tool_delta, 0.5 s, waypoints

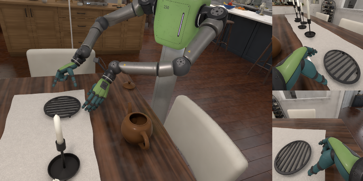R -338 573 873, 11 79 -61, -98 0 -18, 71, tips 15 -12 123, 16 104 124, 6 44 74, -10 40 66, -21 39 60. L -185 572 752, -62 79 -3, -5 -1 100, 96, tips 15 12 123, 21 -106 124, 4 -107 125, -13 -107 122, -28 -102 104. Camera 640, 6 54 84, 99 -12 0

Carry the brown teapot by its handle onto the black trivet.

R497444480504500495473t500520502i500482501m500500500r500500500l500499500 L486481434496507495475t500485501i500520501m500518500r500517500l500516506
